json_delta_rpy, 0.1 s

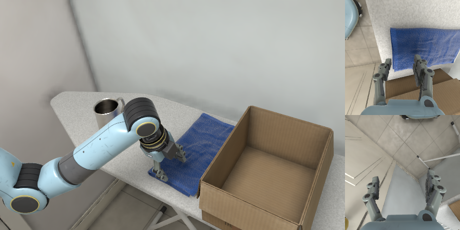R 516 -241 925, 0 0 -100, 0 100 0, 104. L 515 249 943, 22 14 -96, 73 63 26, 56. Camera 463 -265 1568, 11 75 -65, 97 -21 -9

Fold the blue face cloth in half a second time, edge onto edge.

{"left": {"position": {"x": -0.2, "y": -0.5, "z": -9.2}, "rotation": {"roll": -0.1, "pitch": 0.8, "yaw": 0.1}}}
